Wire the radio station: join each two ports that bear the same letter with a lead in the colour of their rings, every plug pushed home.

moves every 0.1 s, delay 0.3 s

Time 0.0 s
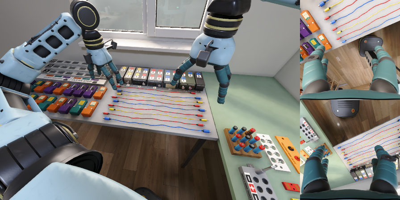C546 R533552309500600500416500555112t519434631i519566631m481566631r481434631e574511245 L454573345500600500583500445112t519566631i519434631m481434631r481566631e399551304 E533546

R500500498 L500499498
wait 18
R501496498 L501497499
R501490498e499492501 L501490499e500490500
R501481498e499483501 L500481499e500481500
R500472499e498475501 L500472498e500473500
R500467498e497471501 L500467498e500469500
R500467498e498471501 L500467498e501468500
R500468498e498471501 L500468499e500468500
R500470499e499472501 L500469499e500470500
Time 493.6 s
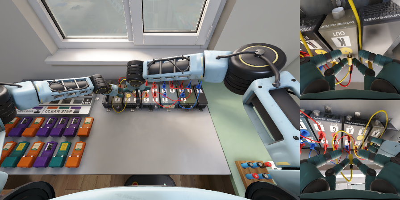C553 R481612349487586549402495483033t519476609i519525609m481514632r481491631e558544299 L447641365511586549402502518032t519524609i519476609m481488632r481511632e398559285 E500553

L501483494
L501480491
L501480490
L501483491
L501488492
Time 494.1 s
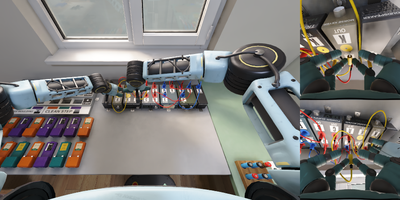C553 R481613349487586549402495483033t519476609i519525609m481514632r481491631e558544299 L447639364511586549402502518032t519524609i519476609m481488632r481512632e397558284 E500553

hold
hold
hold
hold
R500495499 L500493495
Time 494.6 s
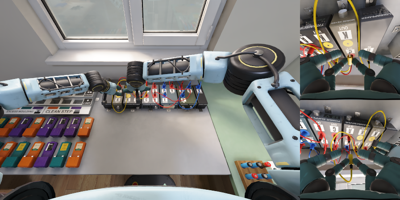C553 R481613349487586549402495483033t519476609i519525609m481514632r481491631e558544299 L447633361511586549402502518032t519524609i519476609m481488632r481512632e394555282 E500553

R498491500 L499487489
R490488503 L498482473
R481489507 L497482456
R474499511 L496492439500501501500
R471511512 L495503431499503501500
R475521510 L494512434496513504500e477501467
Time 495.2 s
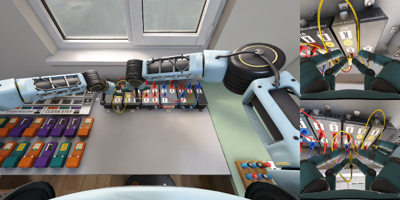C553 R480611350487587549402495483033t519476609i519525609m481514632r481491631e557544299 L447630358511586549402502518032t519524609i519476609m481488632r481511632e392554279 E500553

R482524508 L494515443492523507500e483497474
R489525506 L494516453489532509500
R493524504 L495516459488536510500
R495524503 L494516463488537511500
R496524502 L494516464488538511500
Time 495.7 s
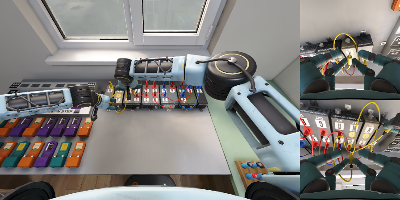C553 R470615354488587548402495483033t519476609i519525609m481514632r481491631e546549298 L444630335513588546404499528032t519524609i519476609m481488633r481511632e382553266 E500553

R497524502 L495516466487538511500
R498524501 L496517468487537511500
R499523500e492512495 L497517470488535510500
R500521500 L498516472490531509500e505505508
R501516500 L498513477493523507500
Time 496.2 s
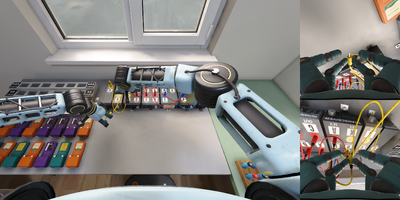C553 R467624356487587549402495483033t519476609i519525609m481514632r481491631e541555297 L442637319516596523430495571032t519524609i519476609m481488633r481512633e379552263 E500553

R501512499 L499510481496514504500
R501508499 L500506488498507502500
L501504492
R501502499 L501502495
hold
